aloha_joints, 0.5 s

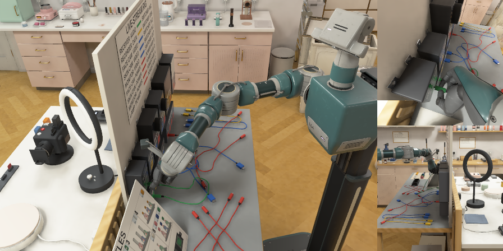R joints 91 -4 -98 48 -114 99 -6, 694 29 165, 54 7 -84, -33 -90 -29, 0, tips 15 38 106, 18 58 110, 7 46 63, -10 43 56, -22 42 50. Torso joints 733. Base. Camera 709 827 972, -15 -80 -58, -98 21 -3
[1.590, -0.068, -1.702, 0.841, -1.982, 1.734, -0.096, 0.00, 0.015, 0.038, 0.106, 0.018, 0.058, 0.110, 0.007, 0.046, 0.063, -0.010, 0.043, 0.056, -0.022, 0.042, 0.050, 0.733, 0.000, 0.000, 0.000]

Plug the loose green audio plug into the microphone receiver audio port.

[1.583, -0.121, -1.711, 0.701, -1.996, 1.689, -0.168, 0.00, 0.022, 0.064, 0.086, 0.026, 0.028, 0.085, 0.007, 0.046, 0.063, -0.010, 0.043, 0.056, -0.021, 0.042, 0.050, 0.733, 0.000, 0.000, 0.000]
